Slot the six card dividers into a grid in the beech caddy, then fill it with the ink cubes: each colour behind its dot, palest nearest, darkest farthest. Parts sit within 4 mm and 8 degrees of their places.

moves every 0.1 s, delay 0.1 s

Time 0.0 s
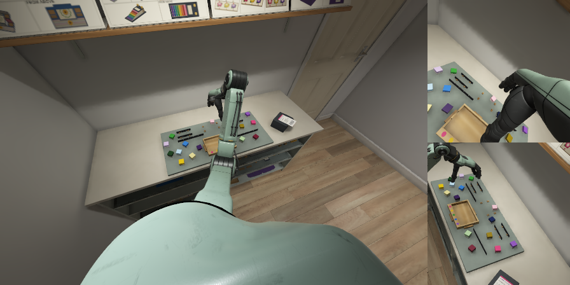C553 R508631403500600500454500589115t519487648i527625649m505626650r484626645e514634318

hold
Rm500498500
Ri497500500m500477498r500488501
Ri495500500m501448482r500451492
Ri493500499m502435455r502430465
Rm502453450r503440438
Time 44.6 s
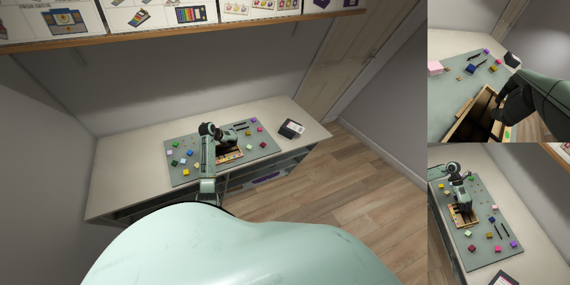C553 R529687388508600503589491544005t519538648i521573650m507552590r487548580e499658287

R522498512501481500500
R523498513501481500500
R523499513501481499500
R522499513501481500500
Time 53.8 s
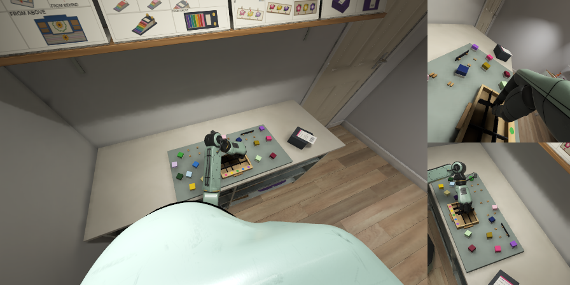C553 R540689367511599502598489518000t519545649i523561650m508555575r486552567e501664274

R498509497
R499507498t502508497
R499503499499500500500
hold
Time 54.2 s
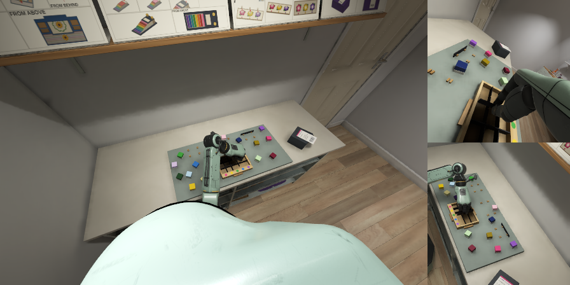C553 R539692365510599501598490516000t519545649i523561650m508555575r486552567e500664274

R500500500500500500500
hold
R502501499
R503503499501500501500
R502504499
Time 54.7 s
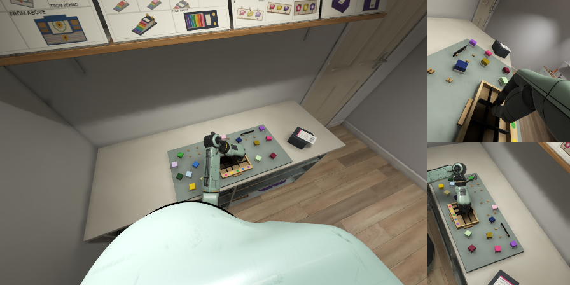C553 R539692365510599501598490516000t520545648i523561650m508555575r486552567e500664273

R501505500500500501500
R500505500
R500505500
R500505500
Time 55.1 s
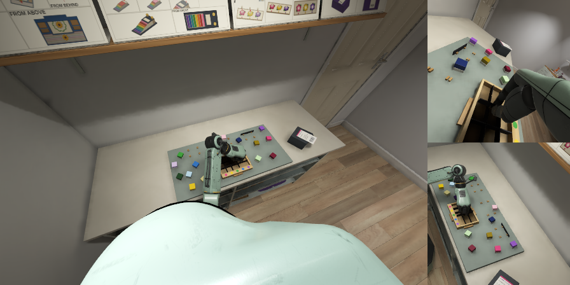C553 R540695365509600501598491516000t520545648i523561650m508555575r486552567e501664273

R500505500
R500505500
R500505500
R500505500
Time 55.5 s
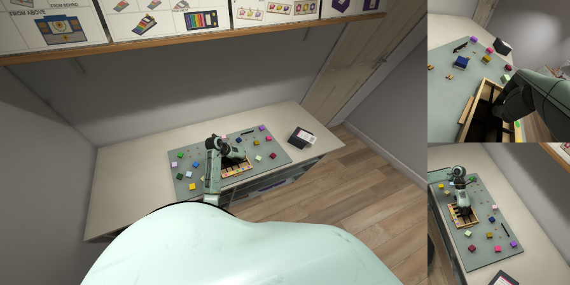C553 R540697365509600501598491516000t520545648i523561650m508555575r486552567e501664272

R500505500
hold
hold
hold
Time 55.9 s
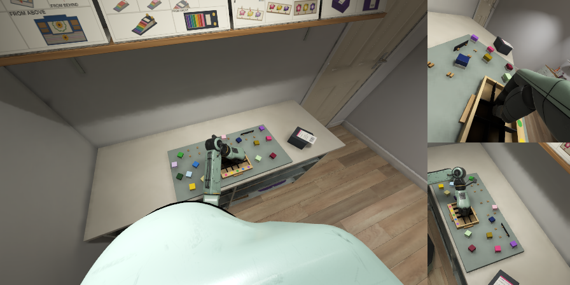C553 R540699365509600501598491516000t520545648i523561650m508555575r486552567e501665272

R500499500t501504499i500498500
R500498500t500499500i500501500
R500498500
hold
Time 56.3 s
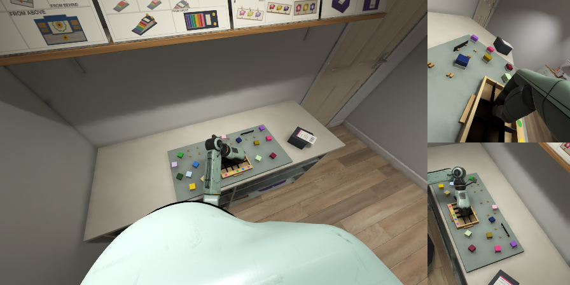C553 R540699365509600501598491516000t519545648i522562650m508555575r486552567e501665272

Rt500499500i500500501
Rt500499500
Rt500495500i499504501m500500501r500500501
R499498500t500494500i498509501m500499506r500498506
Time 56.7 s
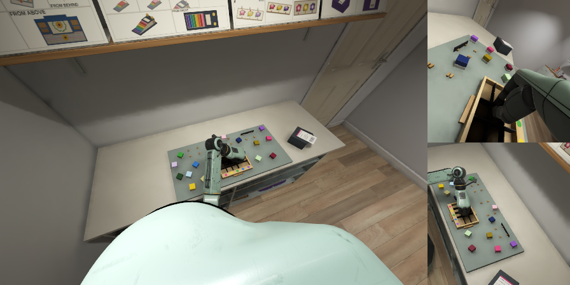C553 R540698365509600501598491516000t519543649i522563651m508555575r486552567e501665272

R499491500i498512501m500497509r500497508
R500483501t501499500i499510500m500498509r500497508
R502479503500499500500t500501500m500500507r500499506
R503481504500498500500t500502500i500502498m500501505r500500505
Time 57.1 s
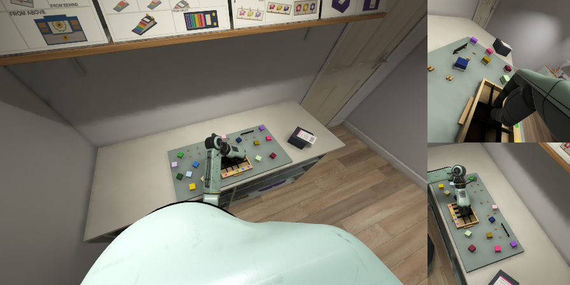C553 R539694365509600502598491516005t519537649i521570652m508552584r487548575e501664273

R503487507500495500500t500503500i500499499
R504493510500491500500t500499500i500501499m500500502
R507496515500487499500t500499500
R510499520500484499500i500502500
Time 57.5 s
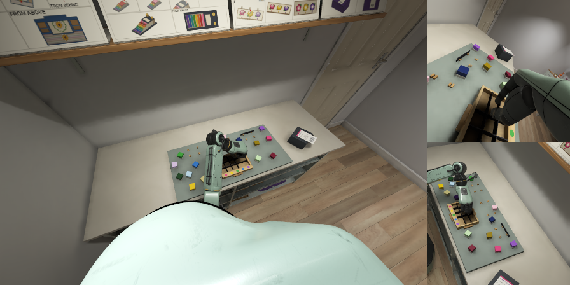C553 R541688368509600502597491524004t519540649i521572650m508553589r487548579e501663275

R511500523500483500500
R512501525501482500500
R512501525501481500500
R512500525501481500500
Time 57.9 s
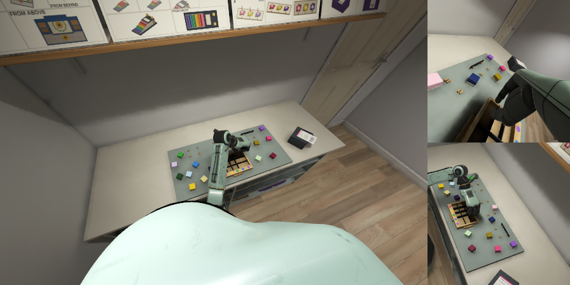C553 R546688378508600504587491548006t519538649i521574650m508553589r487548580e504662277

R512500524501481500500
R512500524501481500500
R512500525501482500500
R512501525501482500500
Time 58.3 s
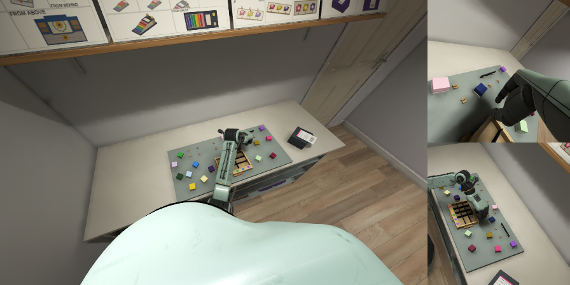C553 R551688390507600506570491571006t519538649i521574650m508553589r487548580e509660282

R512501525501481500500
R512501525501481500500
R512500525501481500500
R512500525501482500500
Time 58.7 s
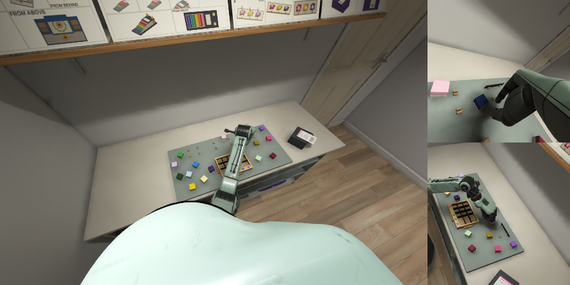C553 R556688401505600508547491588006t519538649i521574650m508553589r487548580e516656289

R512500525501482500500
R511501525501481501500
R512501524501481501500
R512500524501482500500
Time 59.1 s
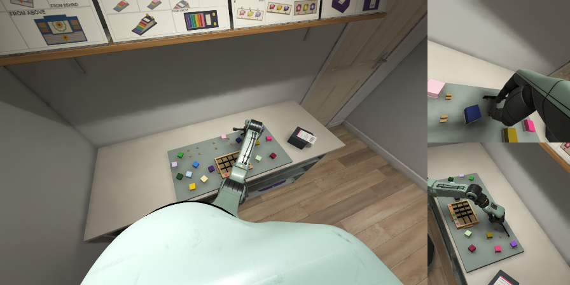C553 R561689412502600509520490597006t519538649i521574650m508553589r487548580e524648299

R511500523501483500500
R509501521501485500500
R508501516501487500500
R505502511500490500500
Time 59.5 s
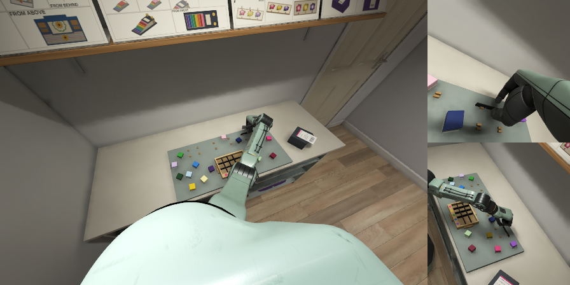C553 R566689422500599510495490599006t519538649i521574650m508553589r487548580e534634310

R503505507500494500500
R502509505
R501508502
hold
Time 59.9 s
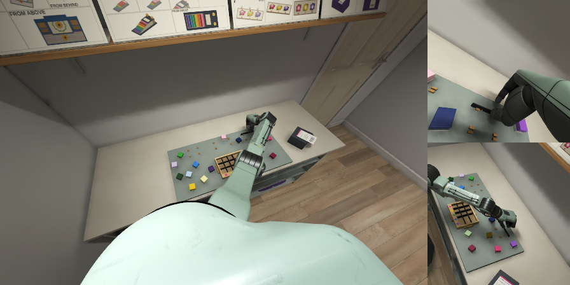C553 R568691426499600510484490598006t519538649i521574650m508553589r487548580e538625316

hold
hold
R500507499501499501500
R500513499
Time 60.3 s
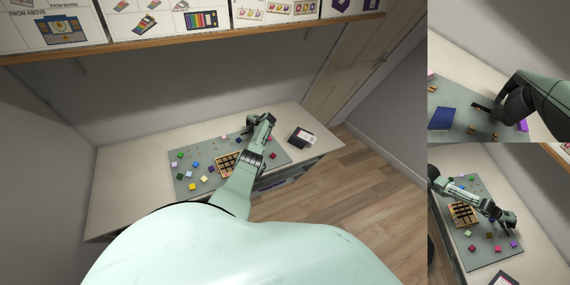C553 R568692426499599510484489598006t519538649i521574650m508553589r487548580e538624317

R500515500
R499513500t500502500i500498500
R499510500t500505500i500495500
R500508500
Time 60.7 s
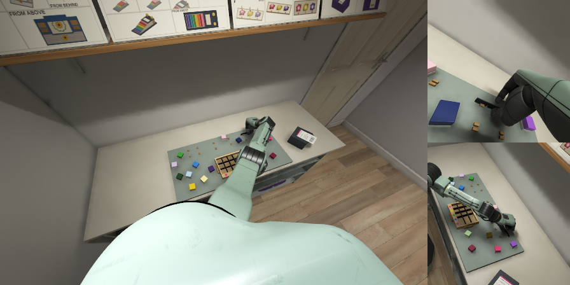C553 R568699426498599511484489598005t519539649i521573650m508553589r487548580e540621318

R500504500t500505500i501495500
Rt500504500i501495500
Rt500504500i501495500
Rt500505500i500495500
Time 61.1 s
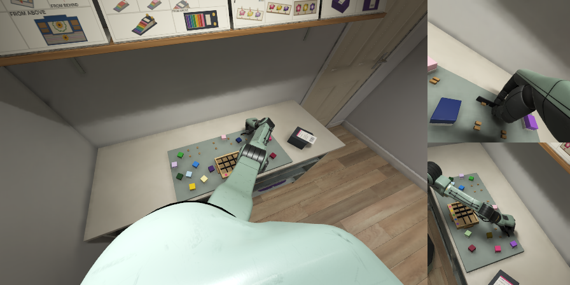C553 R568700426498599511484489598000t519544649i522567650m508553589r487548580e540619319

Rt500505500i500496500
Rt500502499
Rt501506498i501494498m500500498r500500498
R500501500t501508497i502492497m500499496r500500496
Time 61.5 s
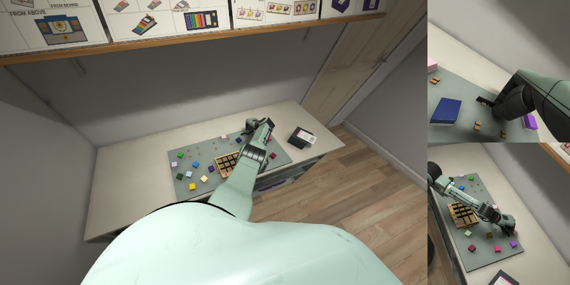C553 R568700426498599511484489598000t519546649i522564651m508553589r487548580e540619319

R500497500i501493497
R500492500t501509497i501492497m500500496r500500496
R500485501m500500496r500500497
R499480500m500500496r500500497
